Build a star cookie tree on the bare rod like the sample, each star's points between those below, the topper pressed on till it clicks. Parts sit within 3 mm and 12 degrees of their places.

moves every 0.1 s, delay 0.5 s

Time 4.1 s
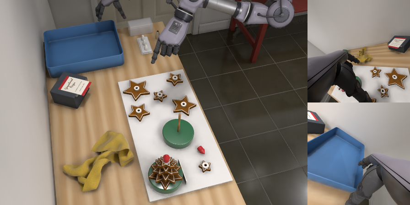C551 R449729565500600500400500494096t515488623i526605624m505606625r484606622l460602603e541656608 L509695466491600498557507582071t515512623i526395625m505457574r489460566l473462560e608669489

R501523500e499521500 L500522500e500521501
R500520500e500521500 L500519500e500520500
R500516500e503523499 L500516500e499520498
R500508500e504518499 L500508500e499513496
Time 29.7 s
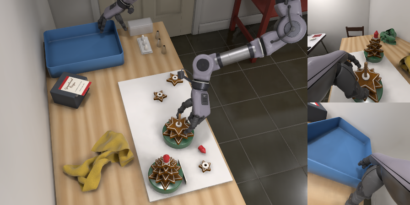C551 R450747565500600500400500494096t515488623i526605624m505606625r484606622l460602603e541674608 L526736419452586485462495592041t515493624i524416626m505456573r489460565l473463559e616673471

L502502555501501497500t500501500
L502504554501501497500t500499500i500498500
L501507554501502498500m500500501
L502512552500502498500
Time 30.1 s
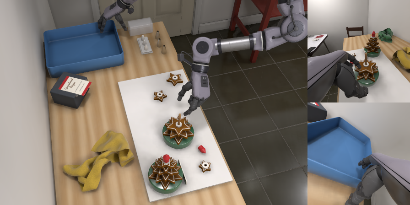C551 R450747565500600500400500494096t515488623i526605624m505606625r484606622l460602603e541674608 L527732440454588487464495593036t515489624i524419626m505457575r489460566l473463559e621680483

L502516551500501498500
L501520548501501498500
L501521541
L502518530501501499500
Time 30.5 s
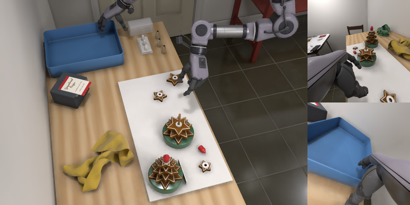C551 R450747565500600500400500494096t515488623i526605624m505606625r484606622l460602603e541674608 L528732461457590489464495593036t515489624i523420626m505457574r489460566l473463559e621689502

L501512518
L500505507
L500502502
hold
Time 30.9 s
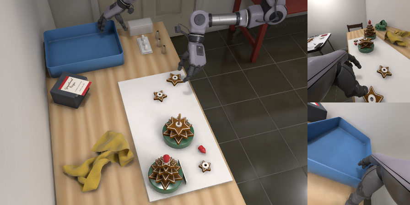C551 R450747565500600500400500494096t515488623i526605624m505606625r484606622l460602603e541674608 L529739483460591490466496594035t515488624i524420626m505457575r489460566l473463559e619694530

hold
L500500500
hold
L498504499
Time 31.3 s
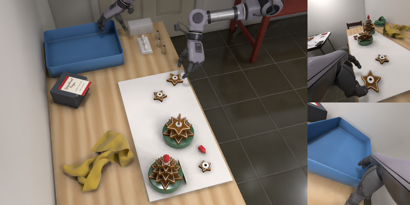C551 R450747565500600500400500494096t515488623i526605624m505606625r484606622l460602603e541674608 L530744492461592491467496594035t515488624i524420626m505457575r489460566l473463559e619693540

L493510498
L489515498
L490517498
L494516499t500497500i500503500
L497513499t500495500i500505500
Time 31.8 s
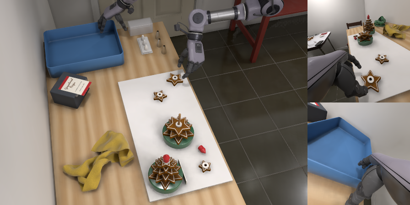C551 R450747565500600500400500494096t515488623i526605624m505606625r484606622l460602603e541674608 L530744492461592491467495594035t515488624i524420626m505457575r489460566l473463559e619693540

L499510500
Lt500496500i500505500
L500501500t500496500i500505500
Li500505500
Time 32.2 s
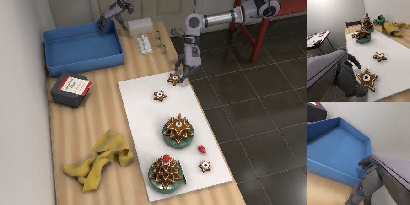C551 R449747565500600500400500494096t515488623i526605624m505606625r484606622l460602603e541674608 L526751491461592491467495594035t515488624i524420626m505457575r489460566l473463559e614695537

Lt500496500i500502500
Lt500495499i499505499m500500499r500500499
Lt501488498i499511498m500500497r500500497l500499498
L500496499t501483496i499517495l500500497
